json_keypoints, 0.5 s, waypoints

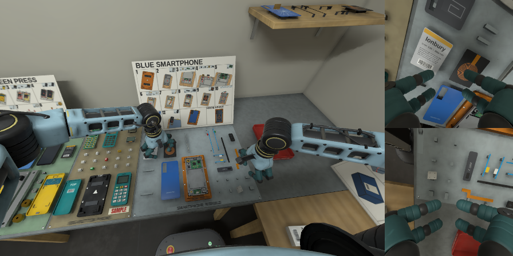R 333 -264 76, 0 0 -100, 98 17 0, 22, tips 19 -19 109, 19 19 109, -19 18 109, -19 -18 109. L 477 85 39, -3 -2 -100, 43 -90 0, 46, tips 19 31 115, 19 -31 115, -19 -31 115, -19 31 115. Base. Head -8 50. Camera 130 -11 601, 64 -8 -77, -13 -99 0
{"right": {"points": [332.6, -263.9, 196.0, 312.2, -267.5, 75.9, 353.2, -260.3, 76.0], "thumb": [18.6, -18.7, 109.2], "index": [18.6, 19.1, 108.7], "middle": [-18.6, 18.3, 108.7], "ring": [-18.6, -18.5, 108.9]}, "left": {"points": [481.0, 87.2, 159.3, 491.3, 55.2, 39.5, 463.2, 114.9, 39.3], "thumb": [18.6, 31.0, 115.1], "index": [18.6, -31.2, 114.9], "middle": [-18.6, -31.3, 115.2], "ring": [-18.6, 30.9, 114.7]}, "base": [0.0, 0.0, 0.000], "head": [-0.131, 0.872]}

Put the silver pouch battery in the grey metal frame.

{"right": {"points": [332.5, -263.8, 196.0, 312.1, -267.5, 76.0, 353.1, -260.2, 76.0], "thumb": [18.6, -18.4, 109.1], "index": [18.6, 19.2, 108.6], "middle": [-18.6, 18.3, 108.6], "ring": [-18.6, -18.5, 108.8]}, "left": {"points": [501.1, 137.3, 157.4, 496.9, 104.2, 37.5, 503.0, 169.9, 37.3], "thumb": [18.6, 30.9, 114.8], "index": [18.6, -31.6, 115.0], "middle": [-18.6, -31.7, 115.2], "ring": [-18.6, 31.6, 114.8]}, "base": [0.1, 0.0, 0.000]}
